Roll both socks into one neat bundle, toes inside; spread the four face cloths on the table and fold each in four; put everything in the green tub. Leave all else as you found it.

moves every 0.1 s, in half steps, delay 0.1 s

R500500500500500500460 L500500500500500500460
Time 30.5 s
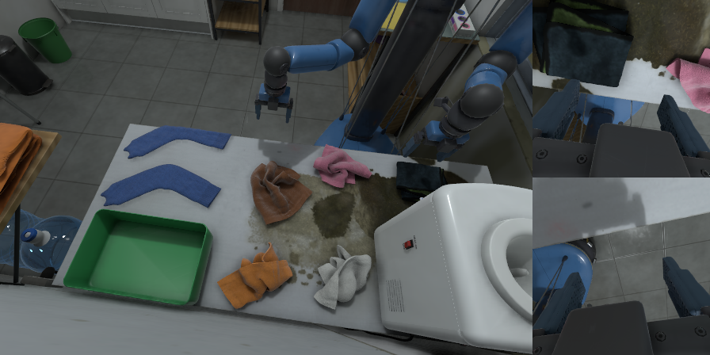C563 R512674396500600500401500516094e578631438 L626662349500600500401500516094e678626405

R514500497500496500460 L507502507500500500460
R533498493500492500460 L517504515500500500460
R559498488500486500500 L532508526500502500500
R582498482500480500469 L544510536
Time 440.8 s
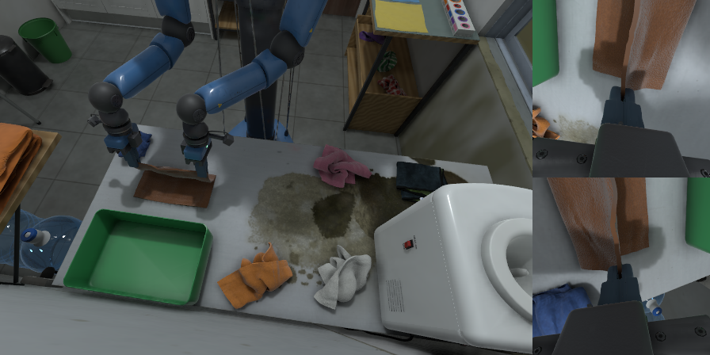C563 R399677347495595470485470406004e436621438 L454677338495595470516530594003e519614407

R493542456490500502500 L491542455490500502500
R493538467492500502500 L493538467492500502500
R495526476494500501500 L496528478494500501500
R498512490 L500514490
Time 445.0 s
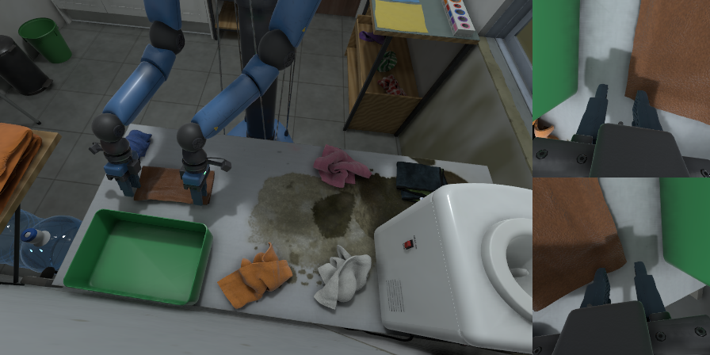C563 R396688331494593463484463409032e431618425 L452688323494593463516537592032e511607396

R508498500502506498504 L516492499
R519494502503514493500 L538484499
R531492504504524491500 L561476498
R537490503506530489500 L577470497498498500500
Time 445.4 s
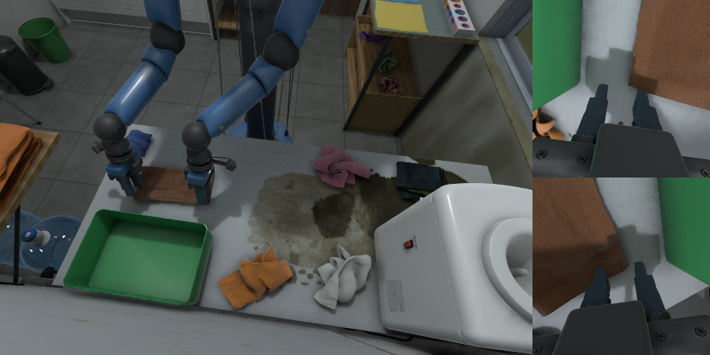C563 R398688331494593465476465410033e431618425 L457686323494593463516537591032e515610398

R542490504506532489500 L584470492
R542490504506534489500 L585474487498500500500
R544492504506534487500 L583474486498500500500
R545494503506534487500 L583474486
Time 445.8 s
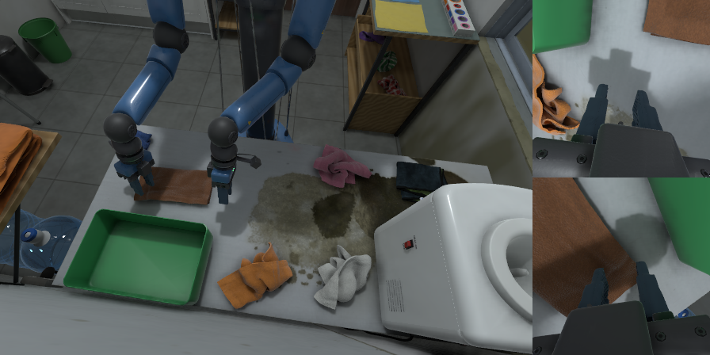C563 R408686332494595471452471417036e434619425 L475679321493592462515538591032e527616405

R546496505506534491500 L583474486498500500500
R544498508507534493500 L585476485496500501500
R542500506507536495500 L585476485
R540502506507536496500 L585474485496500499500
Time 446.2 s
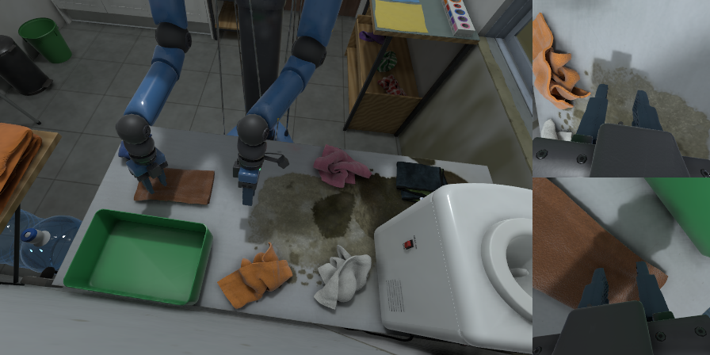C563 R417685333494597477430479432036e436619425 L494674317493592461515540590032e536619410

R540504506505536497500 L583474486
R542504506505536497500 L580476484
R546504507507534496500 L565480487498498500500
R546504507508534498500 L547486491
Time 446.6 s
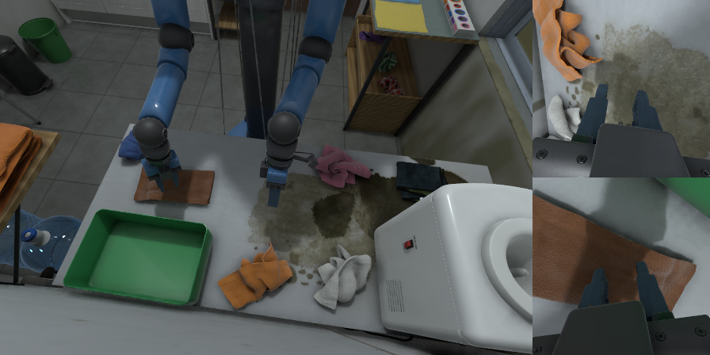C563 R427686334490598483413484453036e438619424 L512668314493591459515542590032e541620413

R546504507506536499500 L526492497
R546504507505536497500
R544504508507536496500
R544504506507536496500 L498500500
